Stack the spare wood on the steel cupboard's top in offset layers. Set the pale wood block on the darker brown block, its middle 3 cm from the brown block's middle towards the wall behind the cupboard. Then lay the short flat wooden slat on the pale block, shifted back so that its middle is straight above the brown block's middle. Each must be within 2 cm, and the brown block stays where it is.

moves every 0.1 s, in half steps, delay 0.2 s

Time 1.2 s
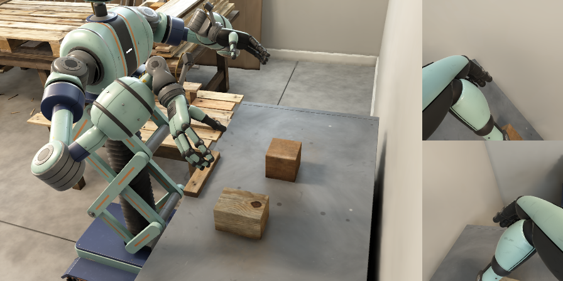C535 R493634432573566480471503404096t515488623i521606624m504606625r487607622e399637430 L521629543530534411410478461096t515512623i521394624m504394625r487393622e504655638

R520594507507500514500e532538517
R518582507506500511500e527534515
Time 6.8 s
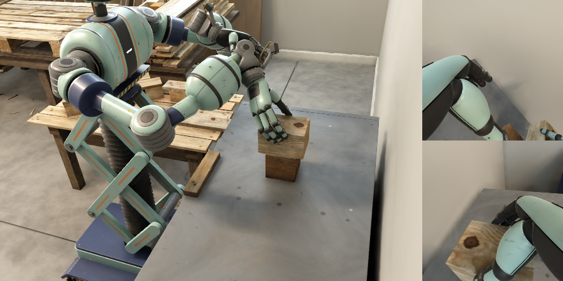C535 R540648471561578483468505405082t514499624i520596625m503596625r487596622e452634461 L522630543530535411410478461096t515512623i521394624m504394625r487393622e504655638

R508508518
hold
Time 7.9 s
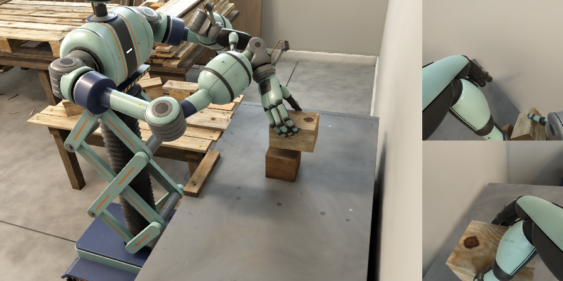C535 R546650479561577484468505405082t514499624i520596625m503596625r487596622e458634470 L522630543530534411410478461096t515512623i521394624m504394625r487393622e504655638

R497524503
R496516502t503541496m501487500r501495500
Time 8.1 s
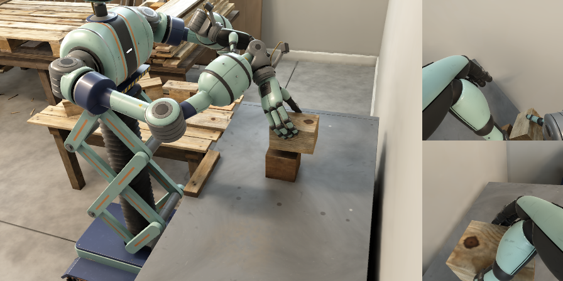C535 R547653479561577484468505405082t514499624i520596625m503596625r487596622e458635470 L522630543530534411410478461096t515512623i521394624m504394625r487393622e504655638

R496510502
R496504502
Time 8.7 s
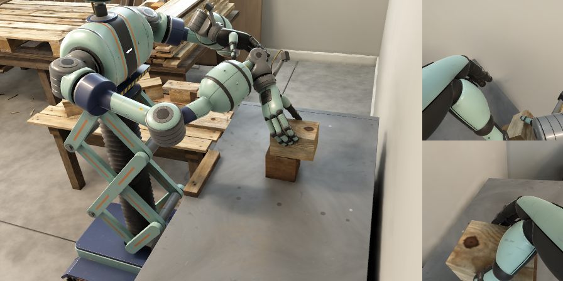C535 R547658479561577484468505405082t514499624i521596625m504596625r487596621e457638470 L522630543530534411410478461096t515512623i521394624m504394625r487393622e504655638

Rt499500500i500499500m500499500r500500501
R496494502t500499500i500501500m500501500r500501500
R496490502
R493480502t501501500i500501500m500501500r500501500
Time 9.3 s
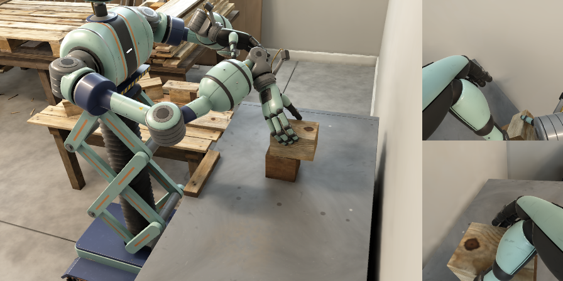C535 R547657479561577484468505405087t514496624i521597625m504598625r487597622e457638470 L521630543530534411410478461096t515512623i521394624m504394625r487393622e504655638

R478428495t500492499m500508500r500507500e501454493
R469416481t501492499i500504500r500507500e491430477
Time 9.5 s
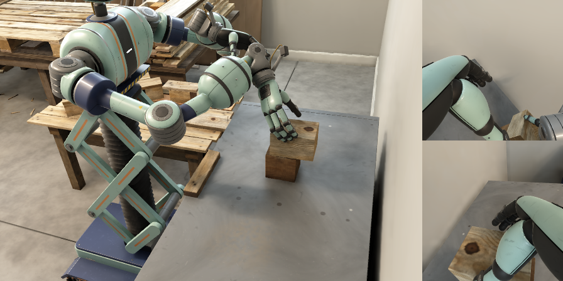C535 R546653479561577484468505405087t514496624i521598625m504598625r487599622e458637470 L522630543530534411410478461096t515512623i521394624m504394625r487393622e504655638

R462414465i500505499e479418463 Le499502502
R453428438e467438453
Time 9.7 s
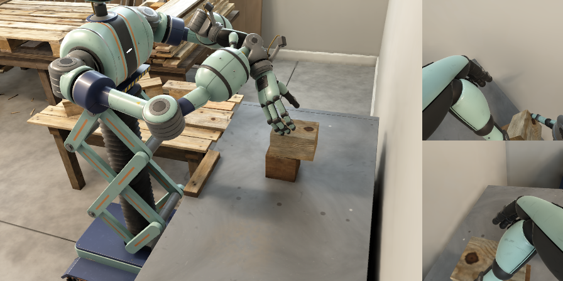C535 R544645478561577484468505405096t514491623i521602625m504604625r487604622e457632468 L522629543530534411410478461096t515512623i521394624m504394625r487393622e504655638

R452446421e455470448 Le499504502
R452472406500498500500e448496444
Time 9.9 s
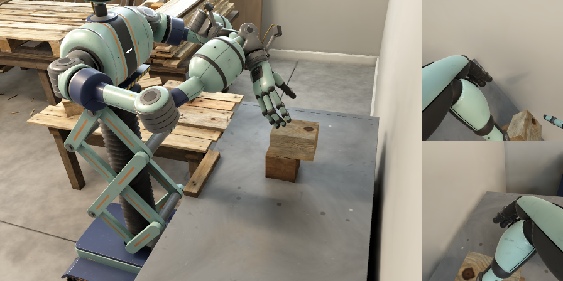C535 R540636474561577484468505405096t515487623i521605624m504606625r487607622e454623463 L521630543530534411410478461096t515512623i521394624m504394625r487393622e504655638

R456498401e445512447
R462500404e448510453
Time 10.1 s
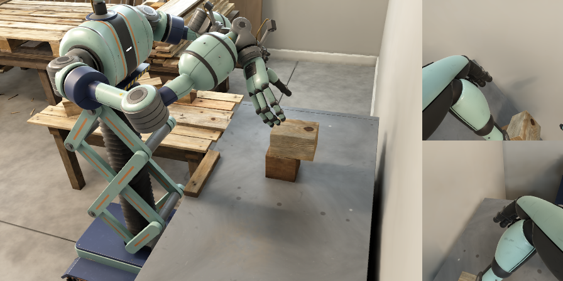C535 R535631464562577484469505405096t515487623i521606624m504606625r487607622e449618456 L521630543530534411410478461096t515512623i521394624m504394625r487393622e504654638

R462512409e453514462 Le495502503
R469514429e461514472
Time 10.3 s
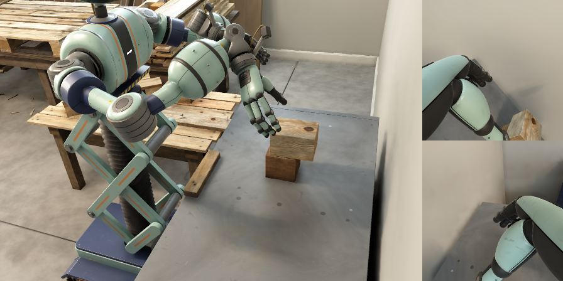C535 R531631453562577484469505405096t515487623i521606624m504606625r487607622e442619450 L522630543530534411410478461096t515512623i521394624m504394625r487393622e505655637

R476518445
R489504472
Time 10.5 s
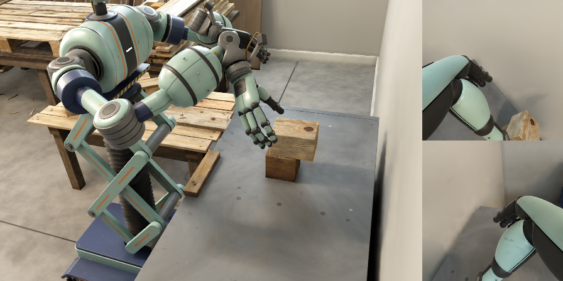C535 R527633444562577484469505405096t515487623i521606624m504606625r487607622e435619444 L521629543530534411410478461096t515512623i521394624m504394625r487393622e504654638

R497502492
hold
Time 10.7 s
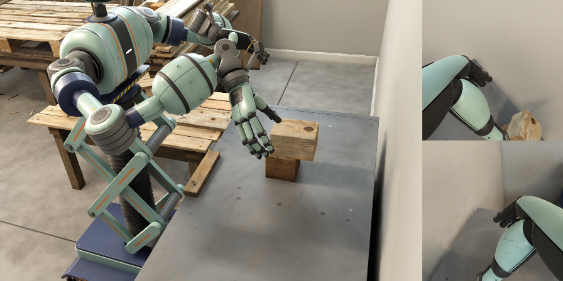C535 R525634439561577484469505405096t515487623i521606624m504606625r487607622e431621441 L521629543530534411410478461096t515512623i521394624m504394625r487393622e504655637

hold
R496498502
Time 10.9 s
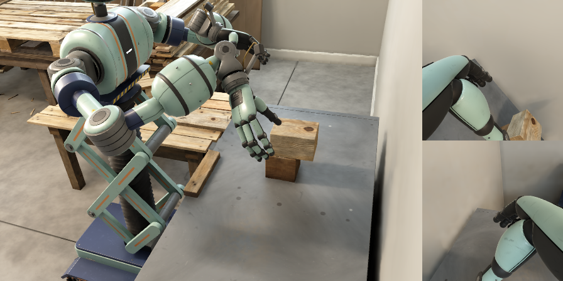C535 R526634439561577484469505405096t515487623i521606624m504606625r487607622e430621441 L522630543530534411410478461096t515512623i521394624m504394625r487393622e504655637

hold
hold
hold
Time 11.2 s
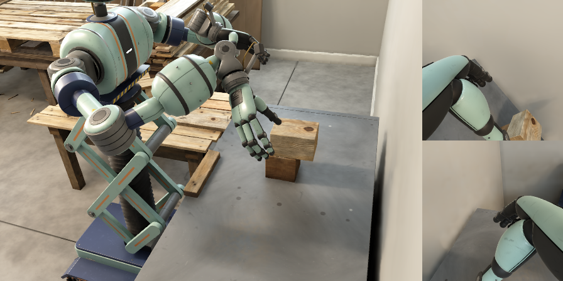C535 R526634439561577484469505405096t515487623i521606624m504606625r487607622e430621441 L521629543530534411410478461096t515512623i521394624m504394625r487393622e504655637

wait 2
R497500500
Li499500500m500508500r500503501
Li497500500m500530494r500525500
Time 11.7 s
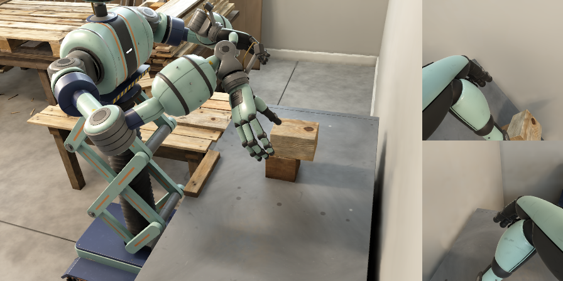C535 R526634439561577484469505405096t515487623i521606624m504606625r487607622e430621441 L521630543530534411410478461096t515512623i521394624m504394625r487393622e504655637

Li495500500m501552474r501555484
Li495500500m502550454r502558458
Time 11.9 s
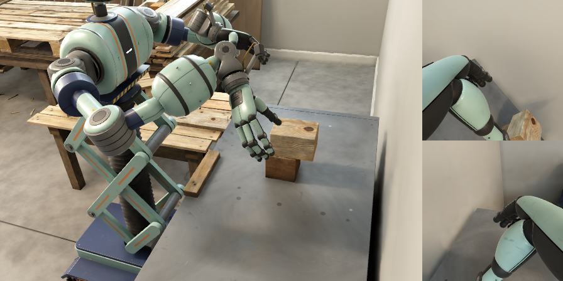C535 R526635438561577484469505405096t515487623i521606624m504606625r487607622e430622441 L521630543530534411410478461096t515512623i521394624m504396625r487394622e504655637

Lm502528458r502535447
Lm501508477r501509466
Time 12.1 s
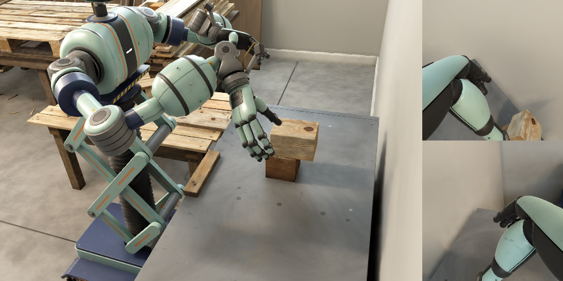C535 R526635438561577484469505405096t515487623i521606624m504606625r487607622e430622441 L522630543530534411410478461091t515512623i519394624m504417622r487411622e504655637

Lm500501492r501501486
Lm500500498r501501496
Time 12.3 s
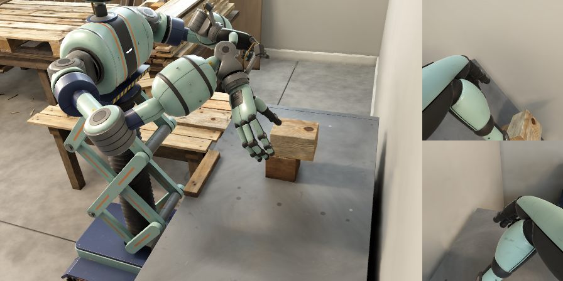C535 R526635438561577484469505405096t515487623i521606624m504606625r487607622e430622441 L521630543530534411410478461072t515512623i515395624m506455582r489459581e504655637

L494500498t500498501i500507502
L485512484505506497500t500495502i500510502
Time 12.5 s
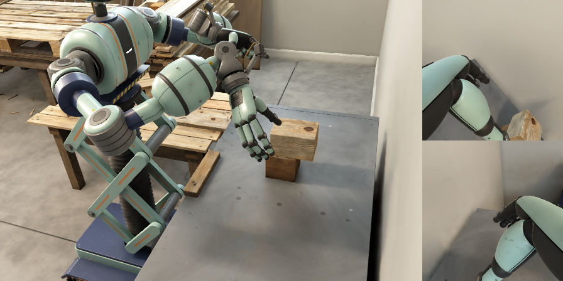C535 R526635438561577484469505405096t515487623i521606624m504606625r487607622e430622441 L521630543530534411410478461072t515512623i515395624m506456575r490459569e504655637

L472526468512514495500t500492501i500509501
L459542449517522493500t500490501i500505500
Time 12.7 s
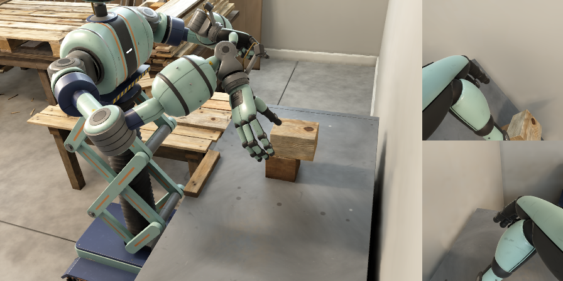C535 R526635438561577484469505405096t515487623i521606624m504606625r487607622e430622441 L521630543530534411410478461071t515512623i515396624m506456574r490460567e504655637

L451552437521526491500t500495500i500504500e498514472
L447558430522528490500t500496500e499512467
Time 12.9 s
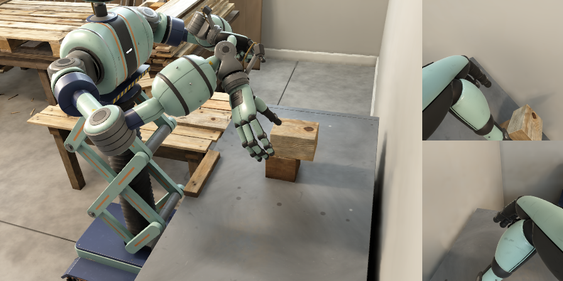C535 R526635439561577484469505405096t515487623i521606624m504606625r487607622e430622441 L519633539526538411408481465061t515507624i515404626m506456574r490460567e504656636

L445558429523530488500t499500500i500501500e497512461
L444560430525530490500t500492501i500508501m500500499r500499498e497512458
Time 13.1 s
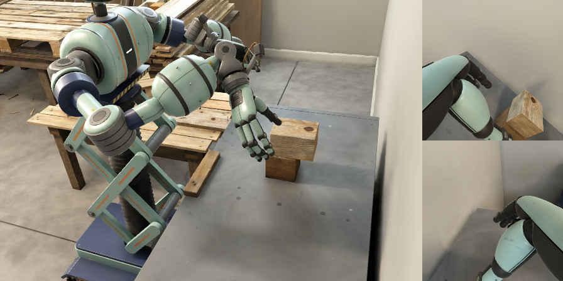C535 R526635438561577484469505405096t515487623i521606624m504606625r487607622e430622441 L514638533519543412405486472055t515501625i515407625m506456574r490460567e504657632

L442560429523530491500t500499500i500501500m500501500r500500499e497508455
L445560429523530491500t500499500i500501500e498506453
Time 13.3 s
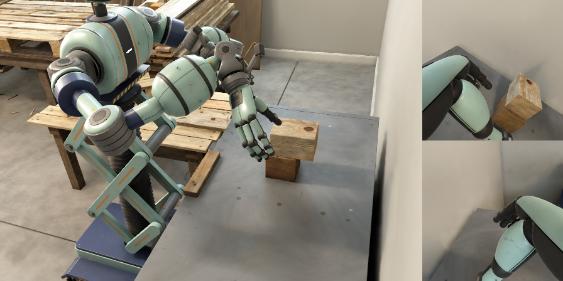C535 R526635438561577484469505405096t515487623i521606624m504606625r487607622e430621441 L508645525512550414402492482053t515501625i515408626m506456574r490460567e504658627

L445560429523530491500t500491500i500509500m500500498r500500499e495506451
L445560429522530490500t500500499i500498499m500499500r500500501e493504447
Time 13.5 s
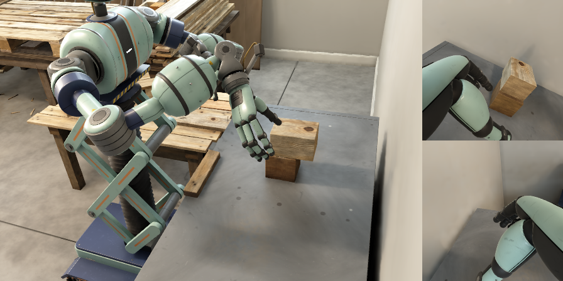C535 R526635438561577484469505405096t515487623i521606624m504606625r487607622e430621441 L502652518504557418400497492048t515497625i515412626m506456574r490460565e504659622

L445558429522528490500i500495499m500500501e493500444
L445558432522528490500e492498442
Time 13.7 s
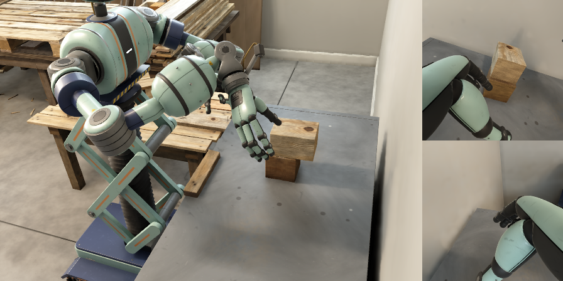C535 R526635438561577484469505405096t515487623i521606624m504606625r487607622e430622441 L496659510498564423400500503046t515496625i515413626m506457574r490460565e504660616

L448552434522526490500t500502500e490496444
L458544448518522492500e490496454
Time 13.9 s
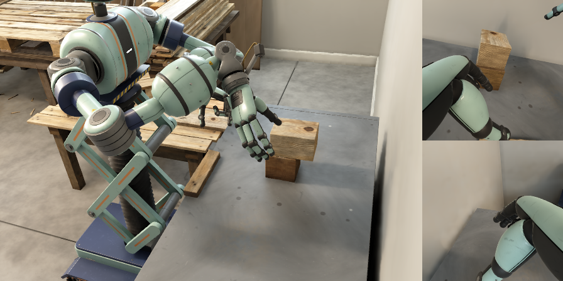C535 R526635438561577484469505405096t515487623i521606624m504606625r487607622e430622441 L491666503492571429401503514047t515496624i515411625m506456574r490460566e503660609

L469530465512516495500e492496469
R497498503 L483516483507508498500
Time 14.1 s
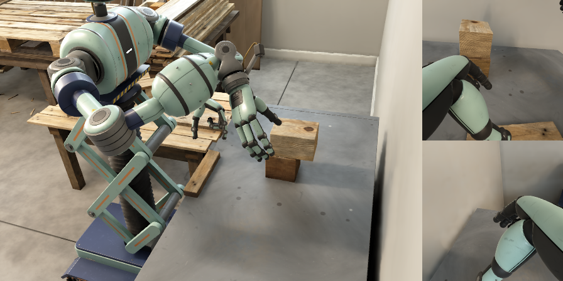C535 R526635438561577484469505405096t515487623i521606624m504606625r487607622e430621441 L485672496488576436403505524050t515498624i515409625m506457575r490460566e502659602

hold
hold
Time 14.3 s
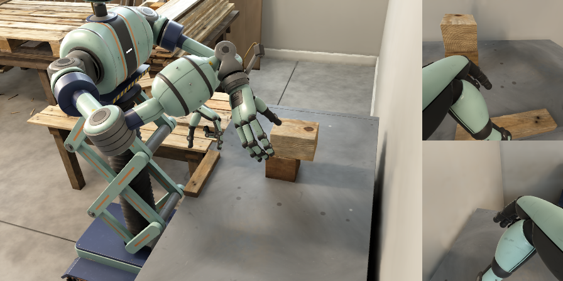C535 R526635438561577484469505405096t515487623i521606624m504606625r487607622e430621441 L482676492486580441405506530050t515498624i515409625m506457575r490460566e501659598

L496498502
hold
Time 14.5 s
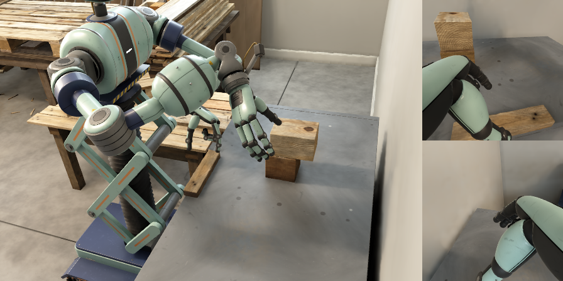C535 R526635439561577484469505405096t515487623i521606624m504606625r487607622e430621441 L482677491486580442405506531050t515498624i515409625m506457575r490460566e500659597

hold
L496498502
L494496500
hold
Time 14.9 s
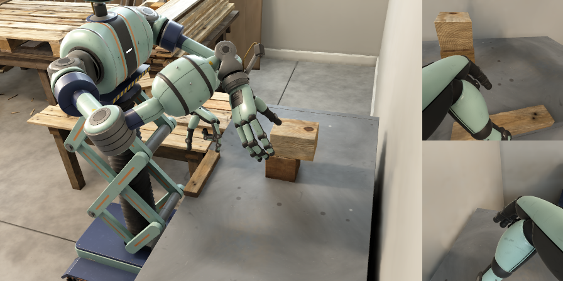C535 R526635439561577484469505405096t515487623i521606624m504606625r487607622e430621441 L481677491486580442405506531050t515498624i515409625m506457575r490460566e500659597

hold
hold
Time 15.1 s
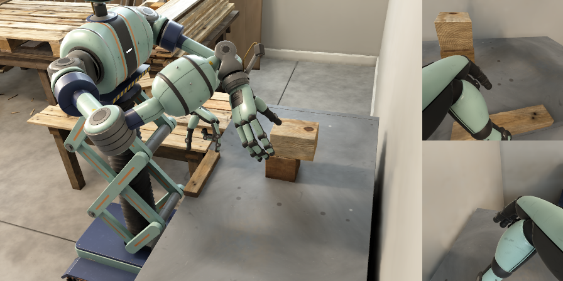C535 R526635439561577484469505405096t515487623i521606624m504606625r487607622e430621441 L481676491486580442405506531050t515498624i515409625m506457575r490460566e500659597

L496502499t500499500i500502500
L494518489t500496500i500505500
L491536477t500495500i500507500
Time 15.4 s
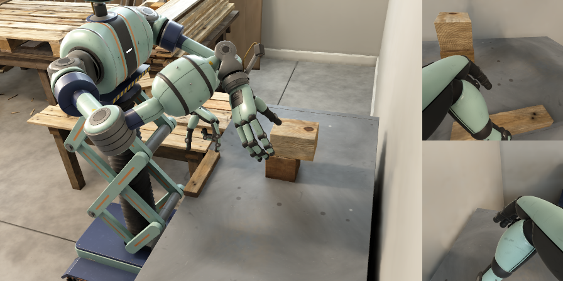C535 R526635439561577484469505405096t515487623i521606624m504606625r487607622e430621441 L481676491486580442405506531050t515498624i515409625m506457575r490460566e500659597

L489552472t500495500
L491558477t500499500i500502500e485524495
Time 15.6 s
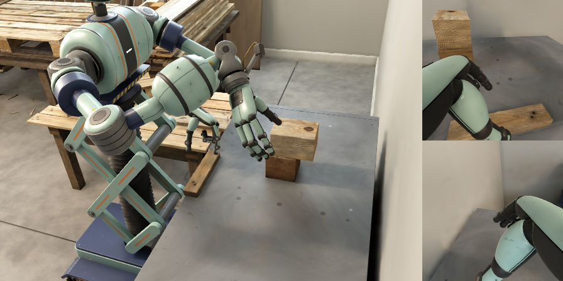C535 R526635439561577484469505405096t515487623i521606624m504606625r487607622e430621441 L481679489486580442405506531046t515496624i515412625m506457575r490460566e500660596

L493552486t500493500i500508500m500500499r500500499
L497538495t500499500i500501500m500499500
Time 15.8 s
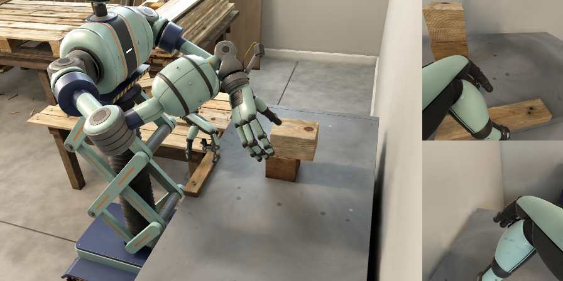C535 R526635438561577484469505405096t515487623i521606624m504606625r487607622e430621441 L480685486486580442405505531042t515493624i515415625m506457575r490460567e498662595

L497520500t500498500i500501500
Li500497500
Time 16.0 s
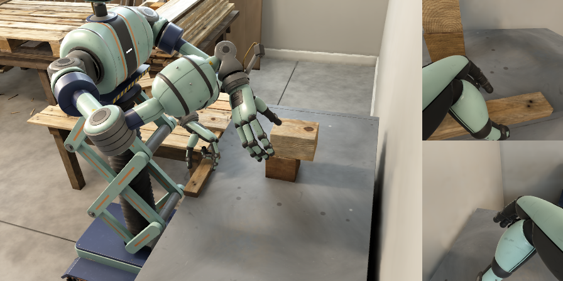C535 R526635438561577484469505405096t515487623i521606624m504606625r487607622e430621441 L480690485486580442405506531037t515490624i515419625m506457574r490460566e496665594

L499500502
Lm500501500
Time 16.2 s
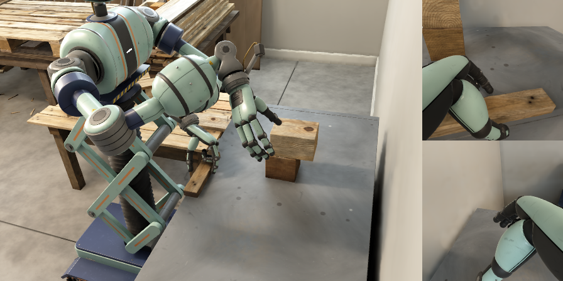C535 R526635439561577484469505405096t515487623i521606624m504606625r487607622e430621441 L479692485486580442405506531038t515490624i515418625m506456574r490460566e495666595

hold
hold
hold
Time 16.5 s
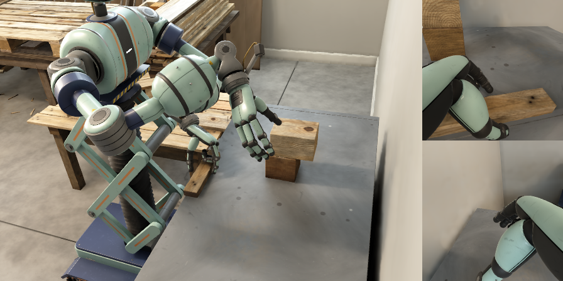C535 R526635439561577484469505405096t515487623i521606624m504606625r487607622e430621441 L480692485486580442405506531038t515490624i515417625m506457575r490460566e495666595

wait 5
Lt500498500i500503500
Lt500495500i500506500
hold
Lt500496500i500505500
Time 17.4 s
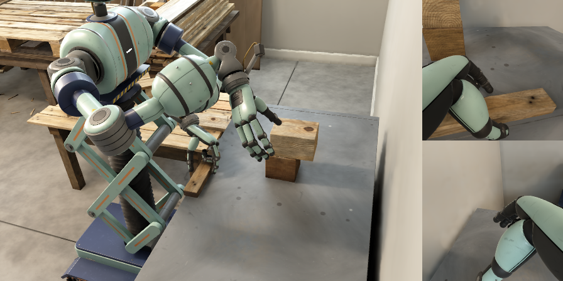C535 R526635439561577484469505405096t515487623i521606624m504606625r487607622e430621441 L480692485486580442405506531036t515489624i515418625m506457574r490460566e495666595

Lt500496500i500505500
hold
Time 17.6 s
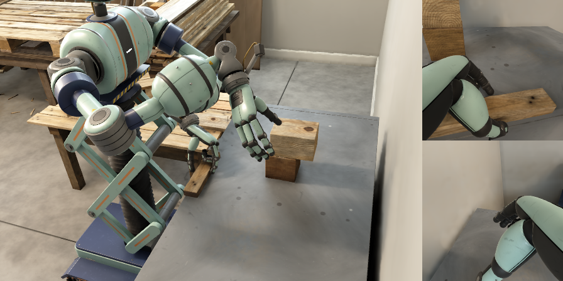C535 R526635439561577484469505405096t515487623i521606624m504606625r487607622e430621441 L480692485486580442405506531031t515486624i515422625m506457574r490460566e495666595

Lt500496500i500504500
Lt500496500i500504500
